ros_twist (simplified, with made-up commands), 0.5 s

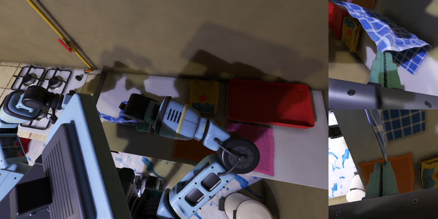R 402 -166 274, 7 0 -100, 100 0 7, 2. L 422 122 279, 9 -71 -69, -11 69 -72, 2. Base. Camera 242 -317 898, 33 16 -93, 16 -98 -11

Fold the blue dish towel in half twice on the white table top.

right_twist: {linear: {x: -0.073, y: -0.002, z: -0.069}, angular: {x: 0.00, y: 0.10, z: 0.00}}
right_gripper: {position: 0.003}
left_twist: {linear: {x: -0.073, y: 0.000, z: -0.071}, angular: {x: 0.00, y: 0.00, z: 0.00}}
left_gripper: {position: 0.003}
cmd_vel: {linear: {x: 0.000, y: 0.000}, angular: {z: 0.000}}
